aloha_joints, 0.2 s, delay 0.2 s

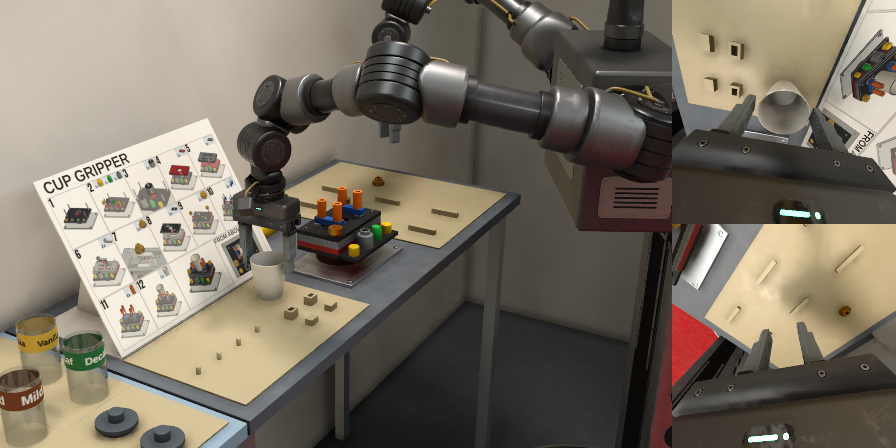R joints 128 40 -119 124 -72 22 142, 442 -277 171, 0 0 -100, 49 -87 0, 36. L joints 106 4 -128 60 -64 32 30, 651 145 65, 0 0 -100, 88 -47 0, 76. Torso joints 666. Base. Camera 455 1579 728, 5 -92 -38, -100 -5 0
[1.843, 0.066, -2.236, 1.054, -1.122, 0.550, 0.530, 0.69, 2.240, 0.694, -2.069, 2.166, -1.249, 0.389, 2.471, 0.33, 0.666, 0.000, 0.000, 0.000]

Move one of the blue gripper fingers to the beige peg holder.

[1.954, 0.056, -2.189, 1.102, -1.207, 0.607, 0.544, 0.65, 2.240, 0.695, -2.069, 2.166, -1.250, 0.389, 2.471, 0.33, 0.666, 0.000, 0.000, 0.000]
